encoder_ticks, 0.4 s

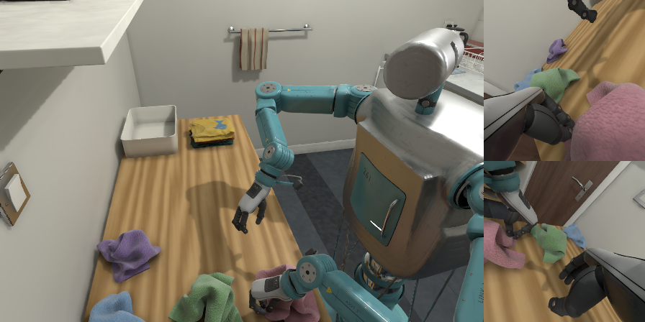R joints 94 36 -103 120 43 -63 72, 472 -71 113, 0 0 -100, 91 42 0, 37, tips 15 21 124, 21 73 125, 4 73 126. L joints 57 43 -76 113 28 -63 55, 483 132 18, 0 0 -100, -94 33 0, 0, tips 15 -36 126, 22 -50 126, 4 -49 125. Torso joints 276. Base. Camera 637 539 772, -18 -81 -56, -98 21 0
3121,2463,878,3414,2540,1331,2870,37,15,21,124,21,73,125,4,73,126,2699,2539,1187,3330,2364,1329,2672,0,15,-36,126,22,-50,126,4,-49,125,276,0,0,2048

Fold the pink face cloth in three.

3122,2463,878,3414,2541,1331,2870,37,15,21,124,21,73,125,4,72,126,2696,2538,1185,3326,2361,1333,2672,0,21,-81,102,17,-21,109,5,-36,118,276,0,0,2048
